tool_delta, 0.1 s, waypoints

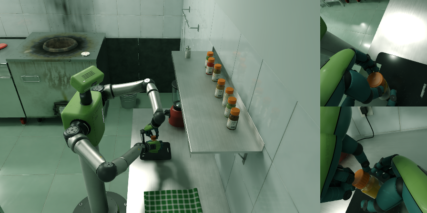R -9 1229 1273, -9 60 80, 100 6 7, 65, tips 15 7 125, 21 87 126, 4 87 125, -13 87 121, -28 90 109. L -12 1195 1297, 20 98 -6, 78 -20 -59, 31, tips 16 -22 124, 23 -67 125, 6 -68 125, -10 -43 56, -22 -42 51. Camera 2262, 2 59 81, 100 -3 0

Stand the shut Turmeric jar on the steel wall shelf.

R499500502499504497495t500504500i500495500m500495500r500494500l500496500 L499500499500500499485t501475493i499509498m500515494r500500500l501501501
